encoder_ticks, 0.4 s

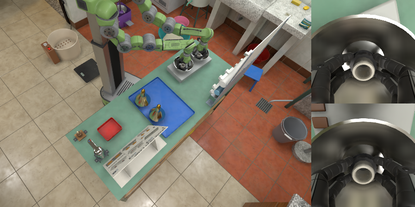R joints -33 30 48 13 36 -111 92, 553 111 69, 0 0 -100, 92 -39 0, 36, tips 19 -25 146, 18 26 146, -18 27 146, -18 -26 146. L joints 10 29 31 41 44 -125 -102, 630 295 69, 1 1 -100, 72 70 1, 36, tips 19 26 146, 18 -26 146, -18 -26 146, -18 27 146. Torso joints 732. Base. Camera 713 -981 1356, -14 45 -88, 89 44 9
1670,2384,2599,2199,2455,786,3094,36,19,-25,146,18,26,146,-18,27,146,-18,-26,146,2159,2383,2396,2517,2545,623,891,36,19,26,146,18,-26,146,-18,-26,146,-18,27,146,732,0,0,2048

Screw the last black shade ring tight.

1670,2382,2600,2201,2455,785,3091,21,19,-13,142,18,8,140,-18,9,140,-18,-8,140,2158,2389,2384,2527,2548,613,770,21,19,19,144,18,-15,143,-18,-14,143,-18,14,143,733,0,0,2048
